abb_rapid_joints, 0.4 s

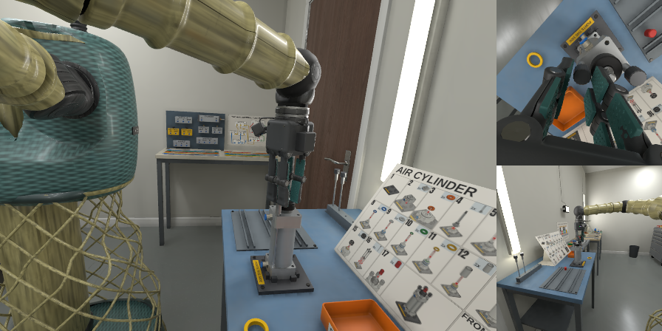R joints 125 73 54 116 98 84 -82, 619 -436 220, 0 0 -100, 86 51 0, 26. Torso joints 713. Base. Camera 471 -862 376, 16 96 -22, 99 -15 6
MoveAbsJ [125.2,73.4,54.2,116.3,97.7,84.2,-81.5], vmax, fine, tool0;
g_MoveTo 25.8;
Set_torso [712.8];
Set_base [0.0,0.0,0.0];

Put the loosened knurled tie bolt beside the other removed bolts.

MoveAbsJ [125.7,73.2,53.7,117.6,97.8,83.9,-68.7], vmax, fine, tool0;
Set_base [0.1,0.0,0.0];
